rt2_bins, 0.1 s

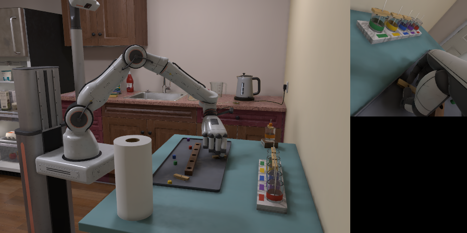R 621 259 8, 4 -8 -100, 48 -87 9, 2, tips 24 48 155, 26 82 157, 8 61 105, -14 57 94, -30 56 84. Base. Camera 938 -971 486, -39 89 -22, 92 40 0

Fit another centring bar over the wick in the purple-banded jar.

0 128 128 128 128 128 128 255 128 128 128 128 128 128 128 128 126 128 128 127 128 128 127 128 128 128
